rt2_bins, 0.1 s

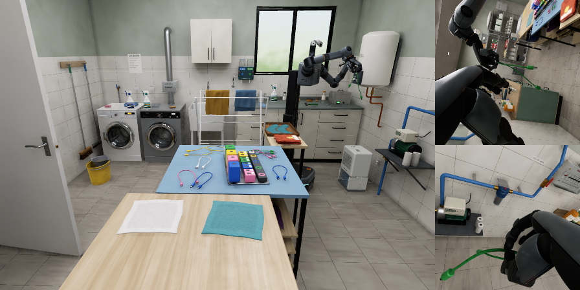R 531 -204 565, -4 14 -99, 100 2 -4, 0, tips 18 46 108, 25 60 108, 6 45 63, -14 43 56. L 449 123 563, 63 -20 -75, 0 97 -26, 96, tips 17 13 122, 29 -106 123, 6 -107 125, -18 -107 121. Base. Camera 962 -2921 736, -56 75 -34, 80 60 0

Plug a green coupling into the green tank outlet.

0 128 128 128 128 128 128 254 128 128 128 128 128 128 128 128 128 128 128 128 128 128 128 128 128 128 0 128 128 128 128 128 128 128 128 128 128 128 128 130 128 127
